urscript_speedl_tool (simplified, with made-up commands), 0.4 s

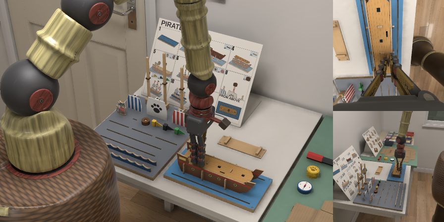R 83 1136 1299, -1 100 0, -51 -1 -86, 7. Base. Camera 1207, -1 59 81, 100 2 0

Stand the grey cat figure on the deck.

speedl(in_tool([0.000, -0.001, -0.016, 0.00, 0.00, 0.00]), a=5)
rq_move(228)
set_base([0.000, 0.000, 0.000])
